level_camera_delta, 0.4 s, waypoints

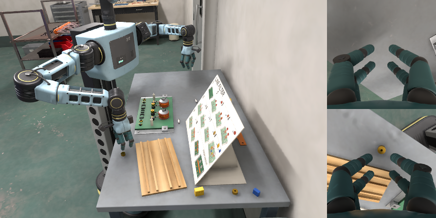R -208 647 781, 0 100 0, -49 0 87, 30, tips 19 -23 131, 19 23 131, -19 23 131, -19 -23 131. L 128 564 1441, 0 100 0, -62 0 -79, 25, tips 19 20 131, 19 -20 131, -19 -20 131, -19 20 131. Base. Camera 713, -3 53 85, 100 6 0

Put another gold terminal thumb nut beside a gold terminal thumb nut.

R502550502500500500499t500500500i500500500m500500500r500500500 L500500500i500500500m500500499r500500500 B500500500
